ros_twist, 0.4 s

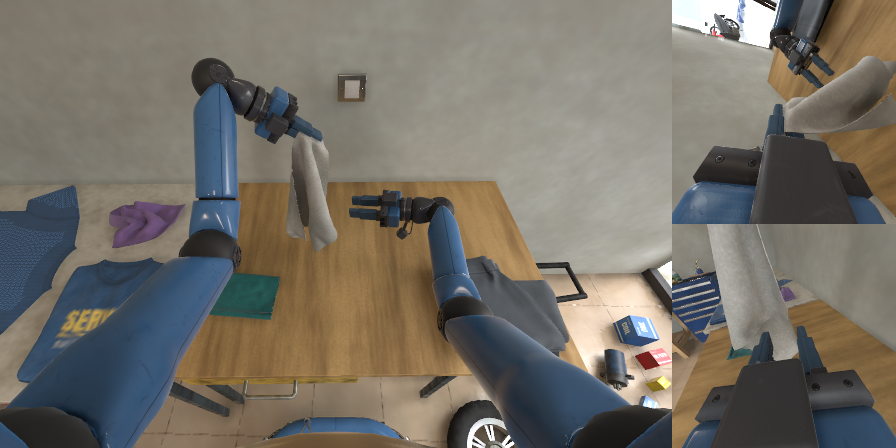R 661 -54 1030, 20 97 -14, 98 -20 -1, 36. L 672 47 1249, 9 -78 -61, -15 60 -79, 6. Base. Head 0 52. Camera 106 0 1656, 62 0 -78, 0 -100 0

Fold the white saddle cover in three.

right_twist: {linear: {x: 0.014, y: 0.070, z: -0.011}, angular: {x: 0.00, y: 0.00, z: 0.00}}
right_gripper: {position: 0.032}
left_twist: {linear: {x: 0.000, y: 0.000, z: 0.000}, angular: {x: 0.00, y: 0.00, z: 0.00}}
left_gripper: {position: 0.003}
cmd_vel: {linear: {x: 0.000, y: 0.000}, angular: {z: 0.000}}
head: {pan: 0.00, tilt: 0.00}
